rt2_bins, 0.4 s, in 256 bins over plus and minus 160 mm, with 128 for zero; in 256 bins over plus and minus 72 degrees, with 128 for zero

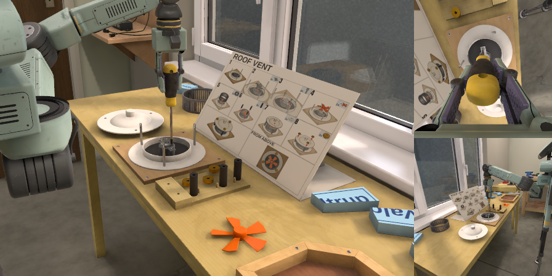R 628 276 235, 0 0 -100, -97 25 0, 35. Base. Camera 135 -740 568, 47 78 -40, 86 -51 1

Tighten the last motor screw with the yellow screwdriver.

0 127 136 142 128 128 203 200 128 128 128
